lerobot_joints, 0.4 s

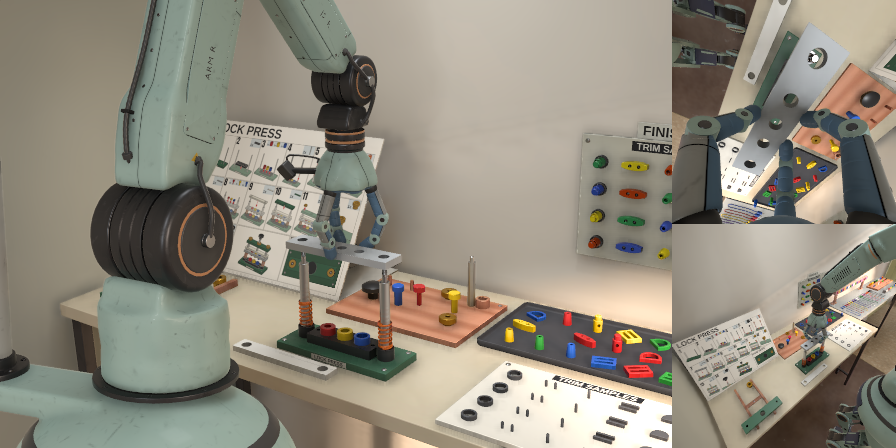R joints 12 9 122 3 43 3, 365 -79 182, -1 1 -100, 95 -30 -2, 45, tips 0 -37 146, 22 16 145, -22 16 145. Torso joints 288. Base. Camera -826 -505 610, 89 33 -30, 34 -94 -3
{"j1.pos": 12.4, "j2.pos": 9.0, "j3.pos": 122.0, "j4.pos": 2.9, "j5.pos": 43.0, "j6.pos": 3.2, "grip.pos": 32, "thumb_x.pos": 0.0, "thumb_y.pos": -37.4, "thumb_z.pos": 146.4, "index_x.pos": 22.4, "index_y.pos": 15.8, "index_z.pos": 144.7, "middle_x.pos": -22.1, "middle_y.pos": 15.9, "middle_z.pos": 144.7, "t1.pos": 288.0, "forward.pos": 0.0, "left.pos": 0.0, "turn_left.pos": 0.0}

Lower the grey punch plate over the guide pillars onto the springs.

{"j1.pos": 12.3, "j2.pos": 11.8, "j3.pos": 123.2, "j4.pos": 3.1, "j5.pos": 39.0, "j6.pos": 3.0, "grip.pos": 22, "thumb_x.pos": 0.0, "thumb_y.pos": -22.8, "thumb_z.pos": 142.3, "index_x.pos": 17.2, "index_y.pos": 6.1, "index_z.pos": 141.7, "middle_x.pos": -16.0, "middle_y.pos": 5.2, "middle_z.pos": 140.8, "t1.pos": 288.0, "forward.pos": 0.0, "left.pos": 0.0, "turn_left.pos": 0.0}
